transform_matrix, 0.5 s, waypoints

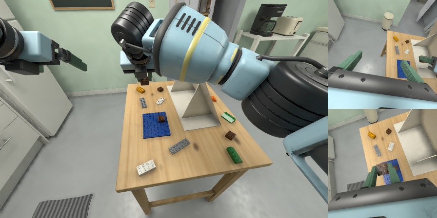R 640 120 256, 55 10 -83, 18 -98 1, 30. L 531 326 335, 73 11 -67, 15 -99 1, 110. Base. Camera 227 8 476, 74 7 -67, 9 -100 0
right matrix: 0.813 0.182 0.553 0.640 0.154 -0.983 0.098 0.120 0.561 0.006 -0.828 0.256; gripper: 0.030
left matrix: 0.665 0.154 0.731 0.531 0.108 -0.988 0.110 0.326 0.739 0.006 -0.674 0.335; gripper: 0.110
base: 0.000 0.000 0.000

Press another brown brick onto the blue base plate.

right matrix: 0.804 0.222 0.552 0.641 0.188 -0.975 0.118 0.123 0.564 0.009 -0.825 0.082; gripper: 0.021
left matrix: 0.665 0.153 0.731 0.531 0.108 -0.988 0.110 0.325 0.739 0.006 -0.674 0.335
